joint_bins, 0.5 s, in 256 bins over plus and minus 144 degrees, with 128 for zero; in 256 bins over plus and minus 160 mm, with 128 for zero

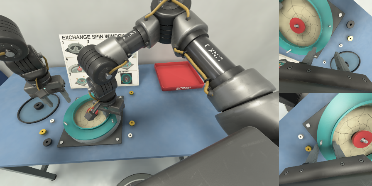R joints 107 3 -106 112 -69 10 58, 419 -26 60, -1 0 -100, 63 77 0, 44. L joints 115 20 -115 97 -71 21 -16, 544 169 122, 1 0 -100, 4 100 0, 60. Torso joints 652. Base. Camera 122 -30 526, 62 -26 -74, -39 -92 0

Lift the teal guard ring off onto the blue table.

128 128 128 128 128 128 128 80 124 130 130 139 129 121 139 138 128 128 128 128
